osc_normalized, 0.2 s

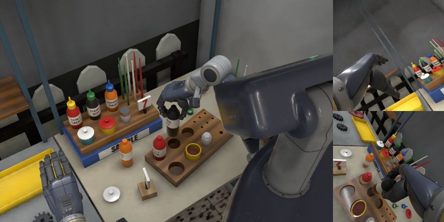R 440 -297 188, 0 1 -100, 96 28 0, 35, tips 15 20 124, 24 70 125, 6 70 125, -10 43 56, -22 42 51. L 507 79 255, 75 -44 -50, -43 25 -87, 96, tips 15 12 123, 21 -106 124, 4 -106 125, -13 -107 122, -28 -104 102. Base. Camera 2 336 1070, 39 -54 -75, -81 -59 0

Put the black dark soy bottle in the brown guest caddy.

[-0.028, -0.012, -0.192, -0.003, -0.004, -0.023, 0.58, 0.000, 0.000, 0.000, 0.000, 0.000, 0.000, 0.000, 0.000, 0.000, 0.000, 0.000, 0.000, 0.000, 0.000, 0.000, 0.000, 0.000, 0.000, 0.000, 0.000, 0.000, -1.00, 0.000, 0.000, 0.000, 0.000, 0.000, 0.000, 0.000, 0.000, 0.000, 0.000, 0.000, 0.000, 0.000, 0.000, 0.000, 0.000, 0.000, 0.000]
